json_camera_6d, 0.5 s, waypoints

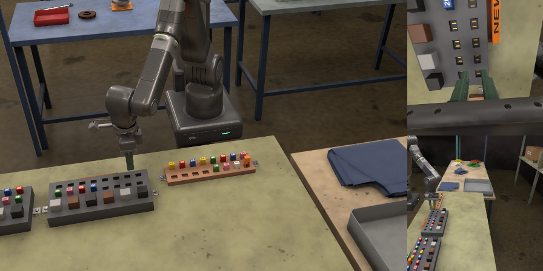R -223 83 1352, 0 80 60, -22 -59 78, 21. Base. Camera 971, 0 -80 -60
{"arm": {"position": [-0.223, 0.083, 1.352], "rotation": [-0.975, 0.133, -0.179, -0.223, -0.587, 0.779], "gripper": 0.021}, "base": [0.000, 0.000, 0.000]}

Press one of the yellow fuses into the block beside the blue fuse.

{"arm": {"position": [-0.119, 0.067, 1.411], "rotation": [-0.975, 0.136, -0.176, -0.222, -0.588, 0.778], "gripper": 0.021}, "base": [0.000, 0.000, 0.000]}
